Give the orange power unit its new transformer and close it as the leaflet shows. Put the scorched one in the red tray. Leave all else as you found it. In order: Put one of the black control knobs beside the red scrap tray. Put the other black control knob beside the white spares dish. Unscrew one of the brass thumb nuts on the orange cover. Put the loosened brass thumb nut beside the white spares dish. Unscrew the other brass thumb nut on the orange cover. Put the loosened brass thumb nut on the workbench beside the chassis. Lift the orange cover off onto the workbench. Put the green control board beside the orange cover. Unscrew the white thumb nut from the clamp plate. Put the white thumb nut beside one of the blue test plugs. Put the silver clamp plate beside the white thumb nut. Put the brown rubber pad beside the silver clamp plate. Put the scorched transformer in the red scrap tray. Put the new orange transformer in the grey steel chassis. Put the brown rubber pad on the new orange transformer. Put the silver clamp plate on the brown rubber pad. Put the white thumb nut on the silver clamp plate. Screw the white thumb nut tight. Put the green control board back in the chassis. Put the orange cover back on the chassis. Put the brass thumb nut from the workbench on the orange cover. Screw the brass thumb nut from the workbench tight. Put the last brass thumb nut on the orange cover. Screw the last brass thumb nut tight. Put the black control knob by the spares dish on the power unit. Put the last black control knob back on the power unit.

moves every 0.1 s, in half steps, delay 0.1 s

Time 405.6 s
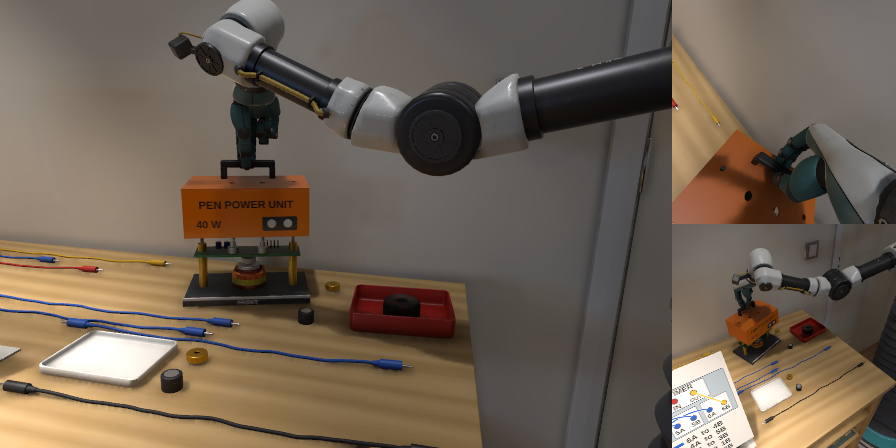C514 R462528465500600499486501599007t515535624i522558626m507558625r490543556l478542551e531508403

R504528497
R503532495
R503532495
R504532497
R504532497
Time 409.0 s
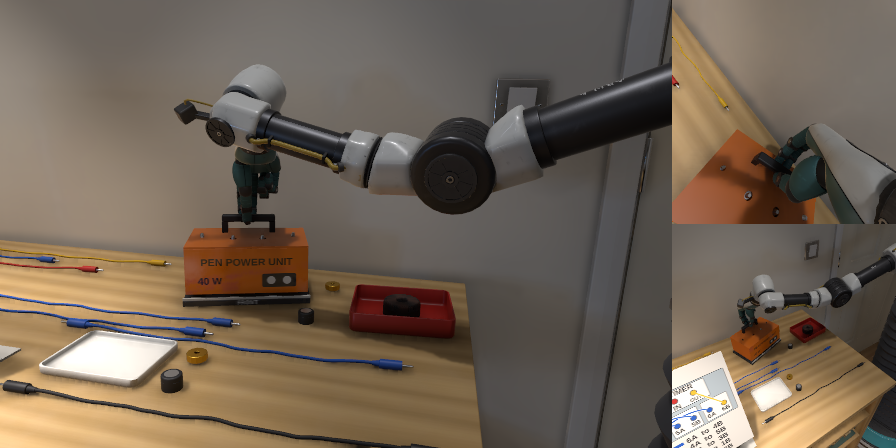C514 R461550465499600497485503599007t515535624i523557626m506557625r490543556l478542551e536519404

R504506497
R501502496
R503500495
hold
R504496497
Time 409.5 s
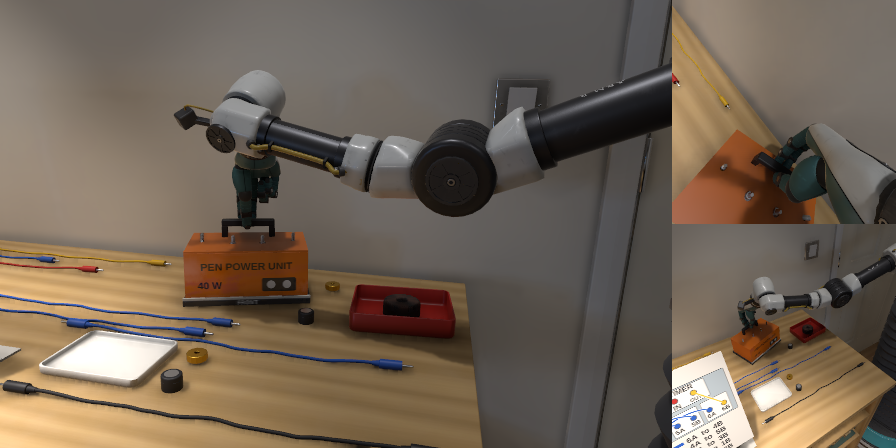C514 R461552465499600497485503599007t515535624i523557626m506557625r490543556l478542551e536520403

hold
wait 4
Rt502523491i499488496m499489495
Rt500499500i500499500m500499500
Rt500498500i499502500m500502500
R504498497t500497500i499504500m500504500
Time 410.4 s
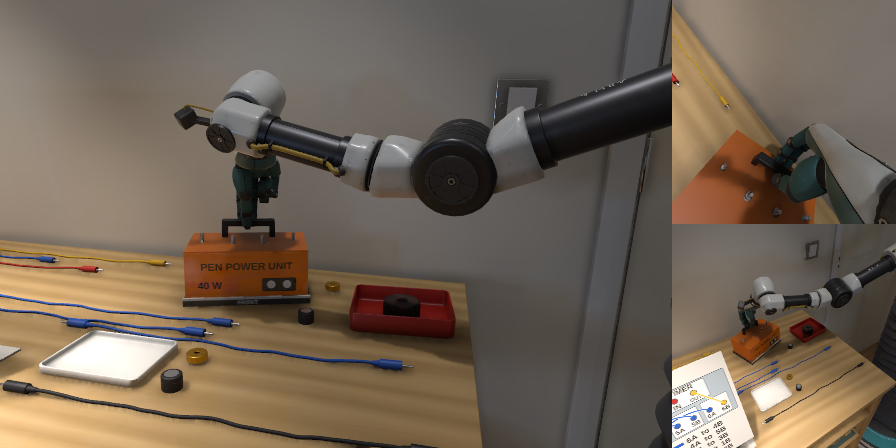C514 R461552465499600497486503599010t515533624i523558626m506558625r490543556l478542551e536519404

Rt500492500i500510500m500510500r500499502l500499501
Ri501509500r500500504l501497503
Rt500496500i501505499m501505500r500499504l501498505
Rr500497504
Rr500498504l500500502
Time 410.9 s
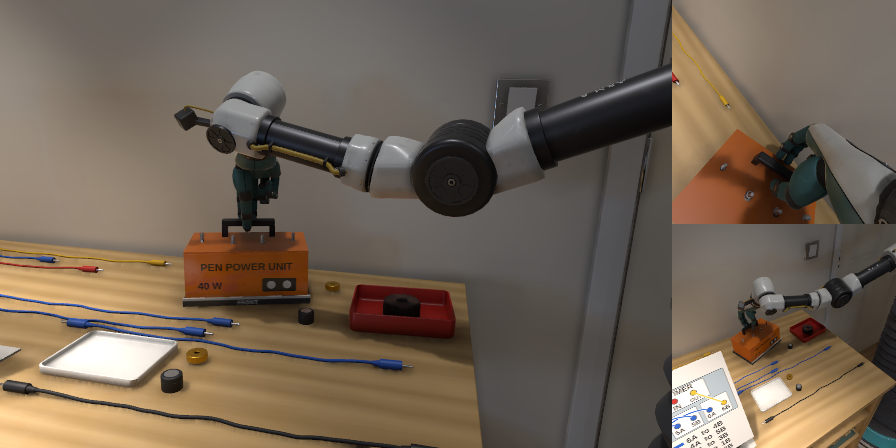C514 R462553465499600497485503599027t514525624i524568625m506568625r490542560l479539555e536520404

Rr500498503l500500502
Rr500500502
Rr500500502l500500502
hold
Rr500500502l500500502
hold
R502492498
R502484498
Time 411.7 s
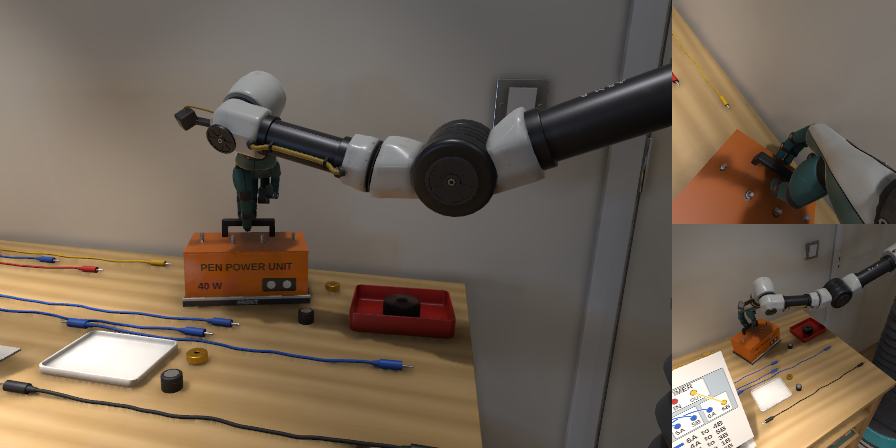C514 R462552465499600497485503599027t515526624i524568625m507568625r490540566l478539559e536520404

R504472497
R504466497
R504466497
R504476497
hold
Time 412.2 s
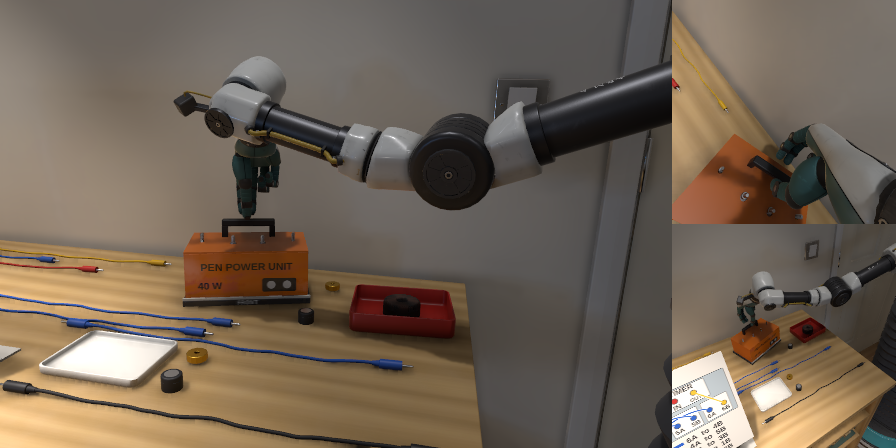C514 R461547465499600497485503599027t515526624i524568625m507568625r490540566l478539559e535518404

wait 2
Ri500502501m500499500
Rt500492502i499511503m499492496
Rt500478502i496524502m498479477
Rt501468499i494531498m499478461
Rt501471497i493525496m499488459
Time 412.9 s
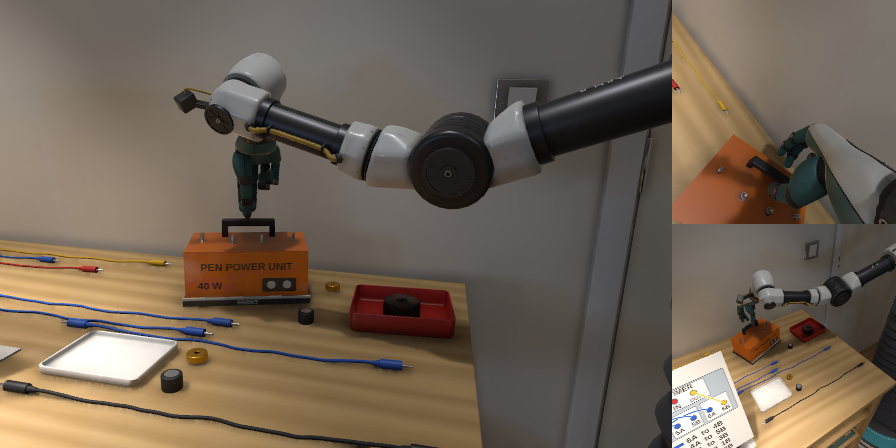C514 R462546465499600497485503599037t514516626i523581628m507556617r490540566l478539559e535517404

Rm501496477
Rm501500489
hold
hold
R512486496t500516501i500489501
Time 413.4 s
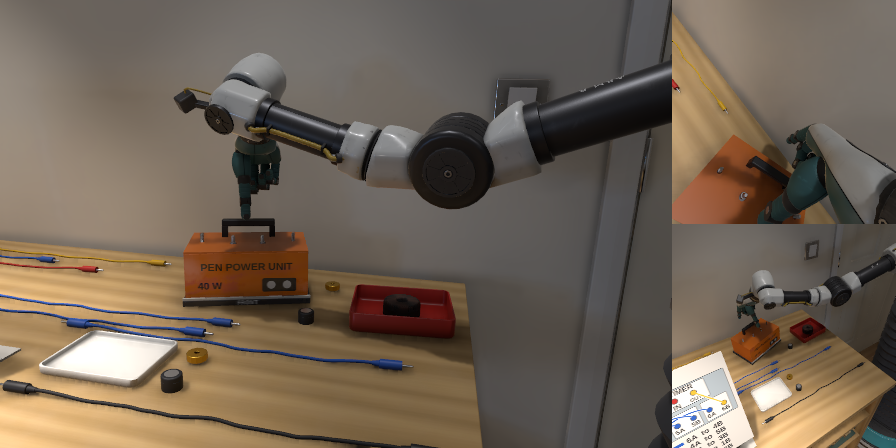C514 R462546465499600497486503599072t515488623i516606624m506544575r490540566l478539559e535517404

R525478494502498500500
R554480494502494500500t500514501i500487501
R576488491502492500500t499512500i499487500
R594492491500492500500t499513500i499487500
R605492487500490500500t500512500i500488500
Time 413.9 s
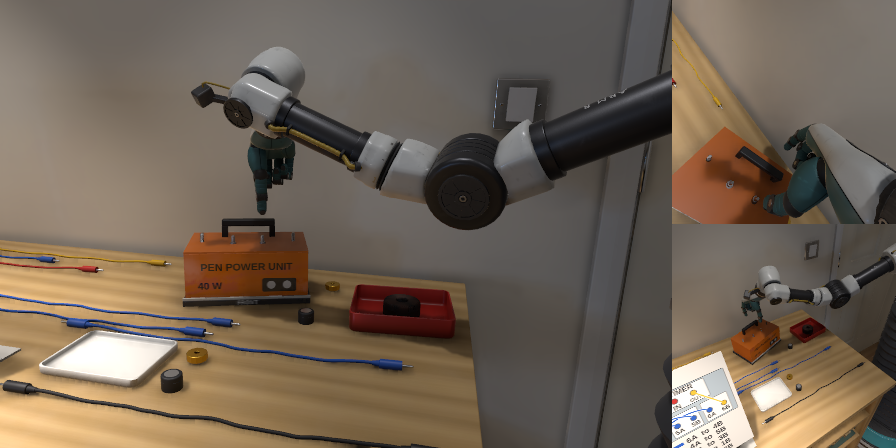C514 R470544464499600498483502598045t515506625i515589625m506544575r490540566l478539559e543526409

R613500486500488498500t500510500i500488500
R605524487502488498500t500509500i500489500
R591552487502488498500t500503499i500495499m500500499r500501499
R565582489500488498500t500503500i500497500r500501500
R537598491498488498500t501504499i501494499
